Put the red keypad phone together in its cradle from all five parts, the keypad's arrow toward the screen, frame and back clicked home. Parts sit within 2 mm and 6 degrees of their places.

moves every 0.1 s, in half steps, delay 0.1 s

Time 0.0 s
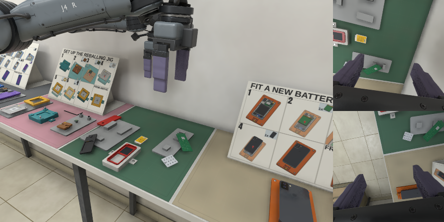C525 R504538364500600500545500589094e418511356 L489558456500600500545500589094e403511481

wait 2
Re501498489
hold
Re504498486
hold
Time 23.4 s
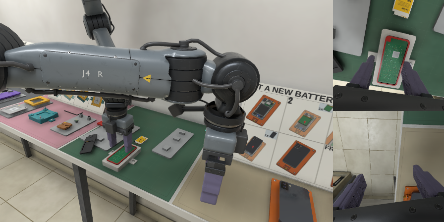C525 R526577330500600500525500597094e437518318 L462609400505600506592497461055e429514471

L423494523501470485500
L416498528500466483500
L413500529498464484500
L413500529496464484500
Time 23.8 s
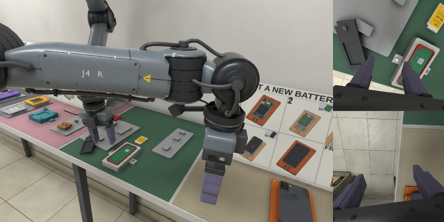C525 R526577330499600500525500597094e437518318 L446608405514599508598487482055e431510478

L420502526496470484500
L431500522497474486500
L453500516498480490500
L472500511500488494500
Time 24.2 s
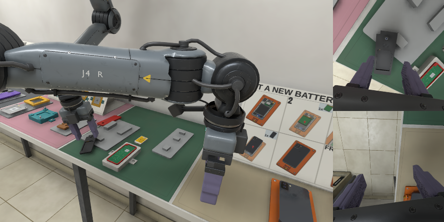C525 R526577330499600500525500597094e437518318 L429608411523597509597476506055e437510477

L487502505
hold
hold
hold
L508514499501500502500
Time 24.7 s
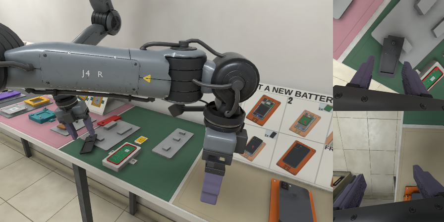C525 R526577330500600500525500597094e437518318 L428608411524597509596475508055e437510476

L515528499500500504500
L513532501
L510528503
L506520500
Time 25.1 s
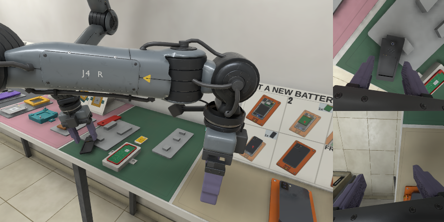C525 R526577330499600500525500597094e437518318 L430614411523597510597477508055e433511476

L504514500
hold
hold
hold
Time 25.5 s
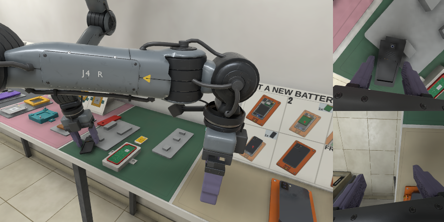C525 R526577330500600500525500597094e437518318 L431616411523597509597477508055e432511476

L500500500501500502481
hold
hold
hold
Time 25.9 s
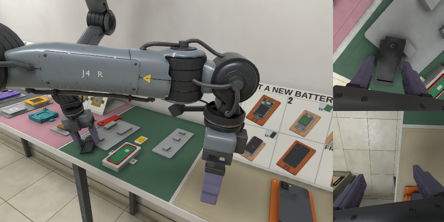C525 R526577330500600500525500597094e437518318 L431616411522597510597477508054e432511476

hold
hold
hold
L500500500499500498492
hold
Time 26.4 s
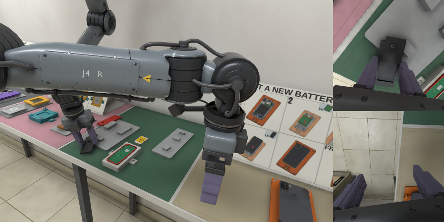C525 R526577330500600500525500597094e437518318 L431616411522597509597477508042e432511476

hold
L500490500
L500480500
L509470496501504502500
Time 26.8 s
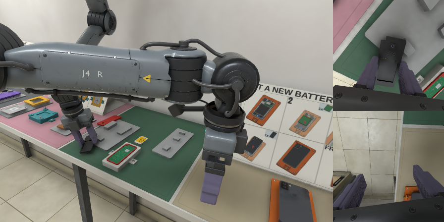C525 R526577330500600500525500597094e437518318 L431614411522597509597477508042e433510477

L522466491501510504500
L545470483501518508500
L563478474502528512500
L580488467501536513500
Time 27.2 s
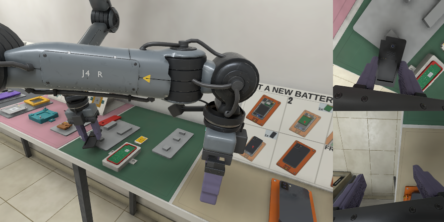C525 R526577330500600500525500597094e437518318 L440608407518598508598482494042e435508480

L590496465499538513500
L590500465498540516500
L584502468497538514500
L570508475498532511500
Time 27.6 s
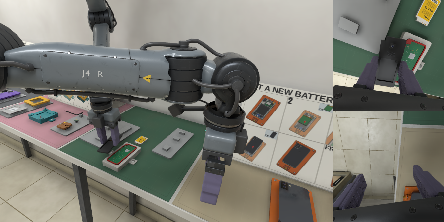C525 R526577330500600500525500597094e437518318 L459607400509600502593492465042e431512475

L551512482498524507500
L527514487500514504500
L513514495
L504512499
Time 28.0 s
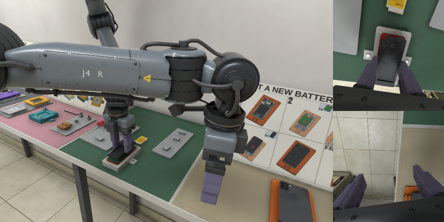C525 R526577330500600500525500597094e437518318 L466610397505600501589496454042e433514469

L500508500
hold
hold
L500500500
hold
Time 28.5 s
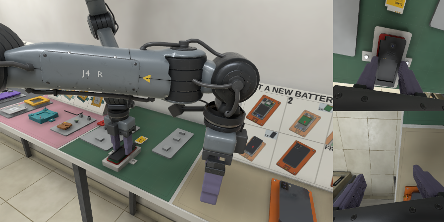C525 R526577330500600500525500597094e437518318 L466612397505600501589496455042e434514469

L500502500
L502506499
L500510500498500501500
L496506500
L494502500
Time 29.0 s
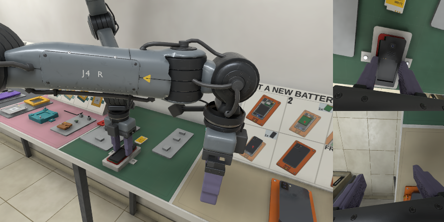C525 R526577330500600500525500597094e437518318 L467613397505600501589496455042e434514468

L495502498502500506500
L497504499504500509500
L499504498499500509500
L500502500496500506500
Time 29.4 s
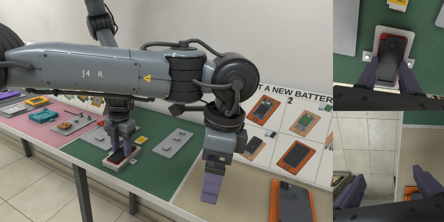C525 R526577330500600500525500597094e437518318 L466614397501600502589500455042e433515466

L501504502
L501506502
L501506502
hold
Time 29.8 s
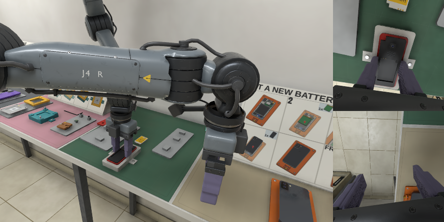C525 R526577330499600500525500597094e437518318 L466614397499600500589501455042e433515465

hold
L501502502500500500514
L501500502500500500508
hold
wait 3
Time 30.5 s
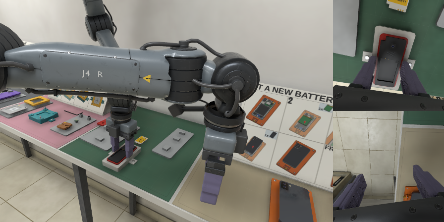C525 R526577330500600500525500597094e437518318 L466614397499600500589501455050e432515466

hold
L500494500500500500496
L501488502
L504482509
L510478520
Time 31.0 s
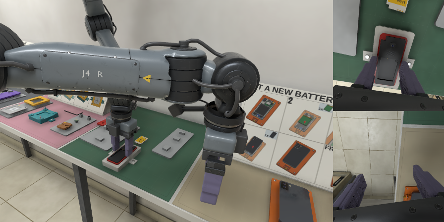C525 R526577330500600500525500597094e437518318 L466612397499600500589501455046e431515467

L519478538499502498500
L524484557499504498500
L531494574500504500500
L535498581500504500500
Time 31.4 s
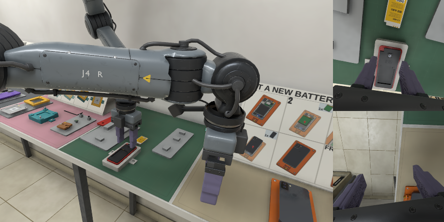C525 R526577330499600500525500597094e437518318 L471608407500600500588500453046e431512474

L533500575500506500500
L529500564
L520502546500502500500
L513500527
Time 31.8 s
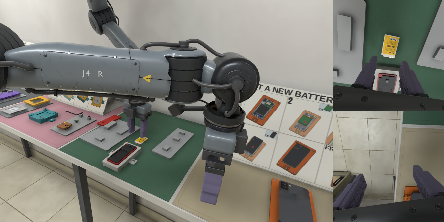C525 R526577330500600500525500597094e437518318 L478608422500600500587500450046e432508481

L507500512
hold
hold
hold
L499518498
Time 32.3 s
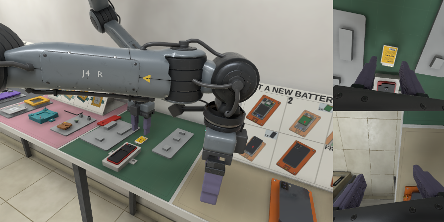C525 R526577330499600500525500597094e437518318 L479608425500600500587500450046e433508482

L500534500502502499500
L500540500
L500536500
L500526500
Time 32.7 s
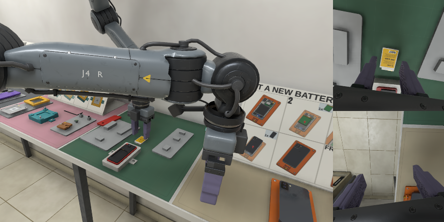C525 R526577330500600500525500597094e437518318 L479615425500600501586500449046e435509479

L500516500
L500508500
hold
hold
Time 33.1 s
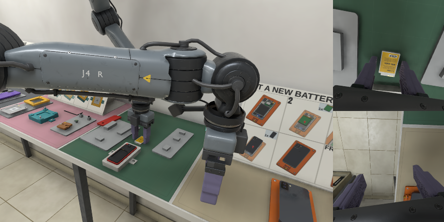C525 R526577330500600500525500597094e437518318 L479618425500600501586500449046e435509478

L500498500500500500483
hold
L500500500
hold
hold
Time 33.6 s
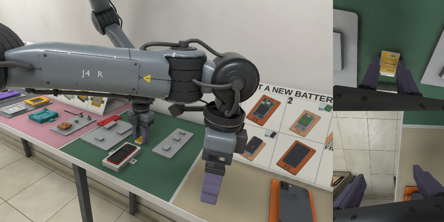C525 R526577330500600500525500597094e437518318 L479618425500600501586500449033e435509478

hold
L500500500500500500494
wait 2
L500490500
L500478500500498500500
L499466498500492500500
L497458493500482500500
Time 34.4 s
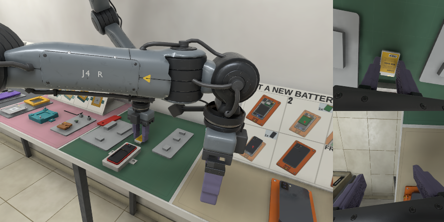C525 R526577330500600500525500597094e437518318 L479615425500600501587500450033e434509480

L495462487499464498500
L491472482499446498500
L489486476499432498500
L490496474499424498500
